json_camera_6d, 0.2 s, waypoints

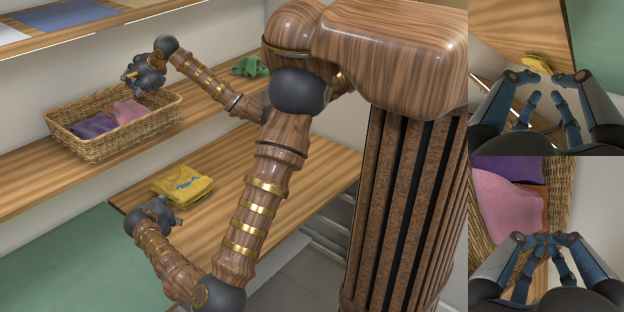R -353 -251 1642, -50 32 80, 12 -90 43, 12, tips 0 -16 179, 16 0 179, 0 16 179, -16 0 179. L -238 203 1496, 7 8 99, -19 98 -6, 37, tips 0 29 179, 29 0 179, 0 -28 179, -29 0 179. Base. Camera 1196, -3 -83 -55
{"right": {"position": [-0.353, -0.251, 1.642], "rotation": [-0.856, -0.311, -0.413, 0.120, -0.897, 0.426], "gripper": 0.012, "thumb": [0.000, -0.016, 0.179], "index": [0.016, 0.000, 0.179], "middle": [0.000, 0.016, 0.179], "ring": [-0.016, 0.000, 0.179]}, "left": {"position": [-0.238, 0.203, 1.496], "rotation": [0.980, 0.183, -0.079, -0.188, 0.980, -0.062], "gripper": 0.037, "thumb": [0.000, 0.029, 0.179], "index": [0.029, 0.000, 0.179], "middle": [0.000, -0.028, 0.179], "ring": [-0.029, 0.000, 0.179]}, "base": [0.000, 0.000, 0.000]}

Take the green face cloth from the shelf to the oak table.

{"right": {"position": [-0.336, -0.258, 1.631], "rotation": [-0.845, -0.299, -0.444, 0.117, -0.913, 0.392], "gripper": 0.026, "thumb": [0.000, -0.025, 0.179], "index": [0.025, 0.000, 0.179], "middle": [0.000, 0.025, 0.179], "ring": [-0.025, 0.000, 0.179]}, "left": {"position": [-0.238, 0.203, 1.496], "rotation": [0.980, 0.183, -0.079, -0.188, 0.980, -0.062], "gripper": 0.038, "thumb": [0.000, 0.029, 0.179], "index": [0.029, 0.000, 0.179], "middle": [0.000, -0.029, 0.179], "ring": [-0.029, 0.000, 0.179]}, "base": [0.000, 0.000, 0.000]}
